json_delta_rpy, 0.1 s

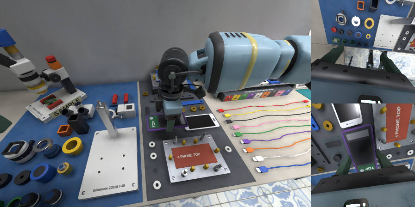R 482 -51 71, 0 1 -100, -99 -11 0, 71. L 335 300 264, 1 1 -100, 0 -100 -1, 110. Base. Camera 223 -2 415, 71 -2 -71, -3 -100 0

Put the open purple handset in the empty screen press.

{"right": {"position": {"x": -17.7, "y": -14.0, "z": 3.0}, "grip": 0.56}}
